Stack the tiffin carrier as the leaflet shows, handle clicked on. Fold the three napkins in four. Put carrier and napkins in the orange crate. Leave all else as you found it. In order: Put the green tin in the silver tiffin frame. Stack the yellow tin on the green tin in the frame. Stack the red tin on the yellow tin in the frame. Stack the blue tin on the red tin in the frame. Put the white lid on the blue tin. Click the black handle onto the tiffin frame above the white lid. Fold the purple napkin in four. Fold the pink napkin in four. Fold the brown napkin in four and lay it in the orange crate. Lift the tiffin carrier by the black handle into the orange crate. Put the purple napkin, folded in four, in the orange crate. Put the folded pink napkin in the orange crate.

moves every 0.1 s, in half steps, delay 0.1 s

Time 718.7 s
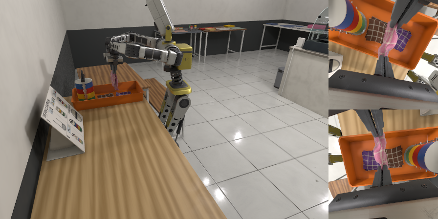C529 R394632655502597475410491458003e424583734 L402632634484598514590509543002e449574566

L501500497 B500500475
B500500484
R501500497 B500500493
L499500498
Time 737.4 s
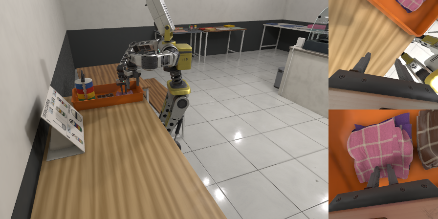C529 R409691668503599490406499466021e429606736 L441645597494600507576500565068e478582529

hold
R500504500500500500494
hold
hold
R501502502500500500495
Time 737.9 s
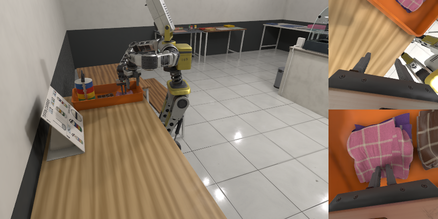C529 R409691668503599490406499466015e429606736 L441645597494600507576500565068e478581529

hold
R500504500500500500497
R500504500
R500502500500500500497
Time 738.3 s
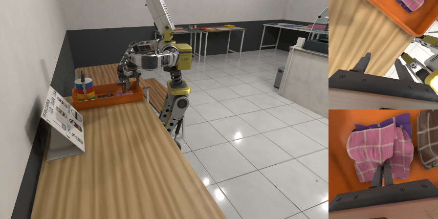C529 R409691668503599490406499466007e429606736 L441645597494600507576500565068e478581529

hold
R501502502500500500506
hold
R498502501500500500495
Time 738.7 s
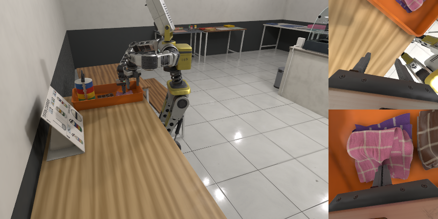C529 R410691668503599490406499465006e429606736 L441645597494600507576500565068e478581529

hold
hold
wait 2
R498494501
R496488500
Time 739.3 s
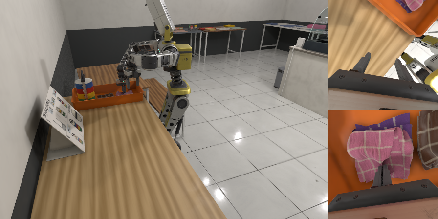C529 R409691668503599490406499465002e429606736 L441645597494600507576500565068e478581529

R492486498
R488486495
R484488496
R483494498
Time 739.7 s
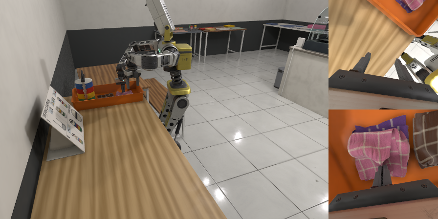C529 R408688668503599490406499465002e429605736 L441645597494600507576500565068e478581529

R485500497
R486504496
R489508497
R494510497
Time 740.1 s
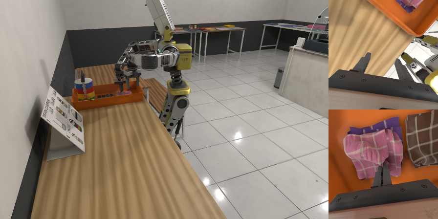C529 R404688667503599490406499465002e428605734 L441645597494600507576500565068e478581529

R497506499
R498502501
hold
hold
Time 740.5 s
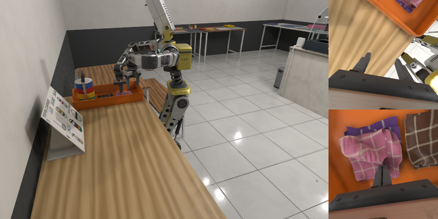C529 R404689667503599490406499465002e428606733 L441645597494600507576500565068e478581529

R502506499
R502510496
R502510496
R502506499500500500510
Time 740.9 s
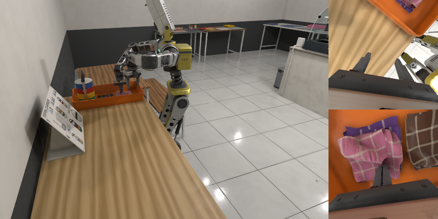C529 R404690666503599490406499465002e428606733 L441645597494600507576500565068e478581529

R496504498
R490502494499500498509
R490502494
R493502495500500500506
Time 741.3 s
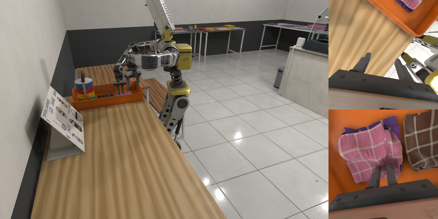C529 R403690666504599490406500465018e428607732 L441645597494600507576500565068e478581529

R494502497
R494502497500500500506
R493502495
R493500495
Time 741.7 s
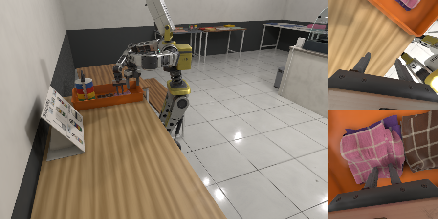C529 R401691665504599490406500466029e427607731 L441645597494600507576500565068e478581529

R496494498
R499482498
R500464500
R501450502
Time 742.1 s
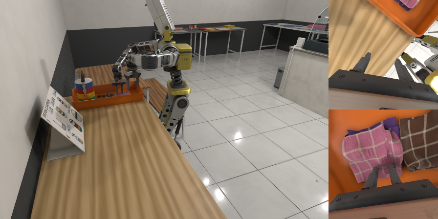C529 R401689664504599490406500465030e427606730 L441645597494600507576500565068e478582529

R501444506e500468512
R502448508e501466513
R503468505
R501490502
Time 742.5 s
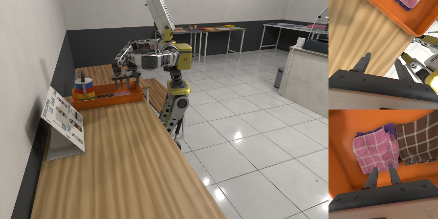C529 R401677666503599490406500465030e427600733 L441645597494600507576500565068e477581529

hold
hold
R500488500500500500503
R501476502500500500506
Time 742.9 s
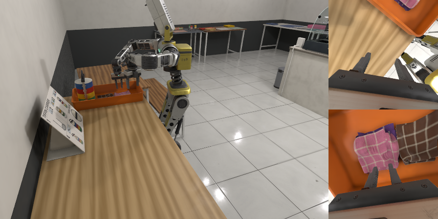C529 R401676666504599490406500465030e427599734 L441645597494600507576500565068e478582529

R501460502
R504448502500500500506
R505434504
R507422505500500500508
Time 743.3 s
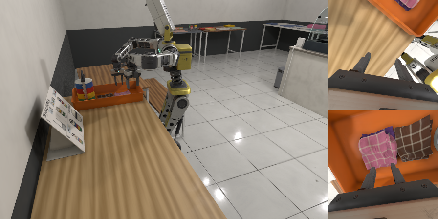C529 R402669666503599490406500466042e428596736 L441645597494600507576500565068e478582529

R513418506
R517420509500500500510e511460519
R523424512e514458520
R529426513500500500507
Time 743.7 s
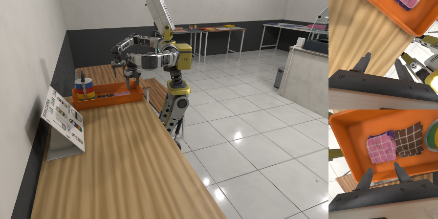C529 R405650668503599490406499466060e430588740 L441645597494600507576500565068e478581529

R529436513
R523446512502500499503
R517460509
R513472506
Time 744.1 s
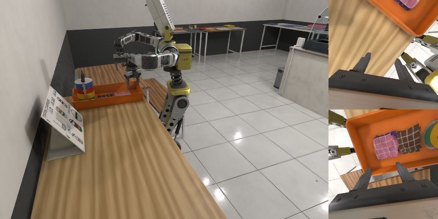C529 R410637671503599490406499465070e433582744 L441645597494600507576500565068e478582529

R506486503
hold
hold
hold
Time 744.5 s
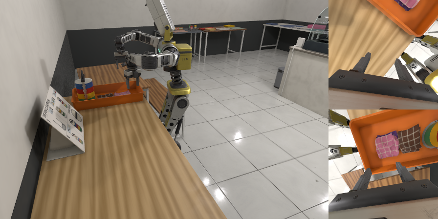C529 R411634671503599490406500466070e434580745 L441645597494600507576500565068e478582529

hold
hold
hold
hold
